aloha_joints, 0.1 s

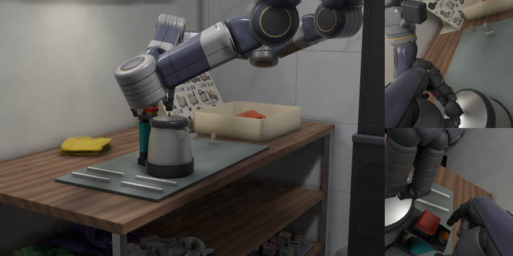R joints 16 72 -71 57 87 -67 -41, 597 -1 174, 0 -1 -100, 28 96 -1, 31, tips 15 15 125, 15 78 126, 6 43 74, -10 41 66, -21 39 60. L joints 36 67 -76 106 58 -72 19, 477 36 219, 2 -2 -100, -72 69 -2, 20, tips 15 -30 124, 23 -65 126, 6 -65 125, -10 -43 56, -22 -42 50. Torso joints 674. Base. Camera -445 1311 456, 54 -82 -20, -83 -55 -1
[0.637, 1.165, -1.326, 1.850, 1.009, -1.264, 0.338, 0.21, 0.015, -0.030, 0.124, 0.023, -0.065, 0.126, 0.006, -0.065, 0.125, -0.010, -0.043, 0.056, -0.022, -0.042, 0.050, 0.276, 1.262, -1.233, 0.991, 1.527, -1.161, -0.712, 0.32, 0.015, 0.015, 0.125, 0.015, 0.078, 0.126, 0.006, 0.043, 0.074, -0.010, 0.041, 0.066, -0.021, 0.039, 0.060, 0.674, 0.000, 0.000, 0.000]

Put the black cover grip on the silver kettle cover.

[0.642, 1.145, -1.344, 1.847, 0.989, -1.249, 0.332, 0.05, 0.017, -0.049, 0.117, 0.022, -0.054, 0.122, 0.005, -0.055, 0.121, -0.011, -0.043, 0.056, -0.022, -0.042, 0.050, 0.273, 1.247, -1.235, 0.982, 1.519, -1.150, -0.725, 0.28, 0.015, 0.016, 0.125, 0.015, 0.075, 0.125, 0.006, 0.043, 0.073, -0.010, 0.041, 0.066, -0.021, 0.039, 0.060, 0.674, 0.000, 0.000, 0.000]
